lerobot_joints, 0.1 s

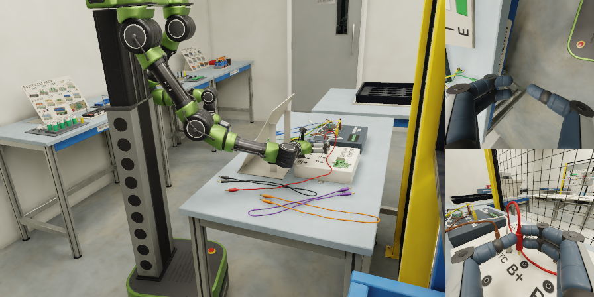R joints 0 22 53 90 -71 -14, 734 -41 975, 85 52 -6, 52 -85 6, 5, tips 0 -12 127, 12 10 129, -12 10 131. L joints 0 -43 136 0 -100 0, 258 220 898, 54 0 -84, -84 0 -54, 20, tips 0 19 130, 12 -18 131, -12 -18 130. Torso joints 704. Base. Camera 629 -1438 1505, -21 91 -36, 98 20 -7
{"right_j1.pos": -0.4, "right_j2.pos": 22.3, "right_j3.pos": 53.5, "right_j4.pos": 89.9, "right_j5.pos": -70.6, "right_j6.pos": -14.0, "right_grip.pos": 4, "right_thumb_x.pos": 0.0, "right_thumb_y.pos": -12.0, "right_thumb_z.pos": 127.4, "right_index_x.pos": 11.5, "right_index_y.pos": 9.9, "right_index_z.pos": 129.3, "right_middle_x.pos": -11.5, "right_middle_y.pos": 10.1, "right_middle_z.pos": 130.5, "left_j1.pos": -0.2, "left_j2.pos": -43.1, "left_j3.pos": 135.7, "left_j4.pos": 0.0, "left_j5.pos": -99.7, "left_j6.pos": 0.0, "left_grip.pos": 16, "left_thumb_x.pos": 0.0, "left_thumb_y.pos": 19.2, "left_thumb_z.pos": 129.8, "left_index_x.pos": 11.5, "left_index_y.pos": -18.2, "left_index_z.pos": 130.9, "left_middle_x.pos": -11.5, "left_middle_y.pos": -18.1, "left_middle_z.pos": 130.5, "t1.pos": 704.2, "forward.pos": 0.0, "left.pos": 0.0, "turn_left.pos": 0.0}

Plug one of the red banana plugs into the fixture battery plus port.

{"right_j1.pos": -0.3, "right_j2.pos": 22.3, "right_j3.pos": 53.0, "right_j4.pos": 90.0, "right_j5.pos": -70.3, "right_j6.pos": -15.0, "right_grip.pos": 0, "right_thumb_x.pos": 0.0, "right_thumb_y.pos": -6.1, "right_thumb_z.pos": 124.4, "right_index_x.pos": 11.5, "right_index_y.pos": 5.0, "right_index_z.pos": 126.6, "right_middle_x.pos": -11.5, "right_middle_y.pos": 4.1, "right_middle_z.pos": 127.5, "left_j1.pos": -0.2, "left_j2.pos": -43.1, "left_j3.pos": 135.7, "left_j4.pos": 0.0, "left_j5.pos": -99.7, "left_j6.pos": 0.0, "left_grip.pos": 16, "left_thumb_x.pos": 0.0, "left_thumb_y.pos": 19.4, "left_thumb_z.pos": 130.3, "left_index_x.pos": 11.5, "left_index_y.pos": -19.0, "left_index_z.pos": 130.8, "left_middle_x.pos": -11.5, "left_middle_y.pos": -18.1, "left_middle_z.pos": 130.5, "t1.pos": 704.2, "forward.pos": 0.0, "left.pos": 0.0, "turn_left.pos": 0.0}
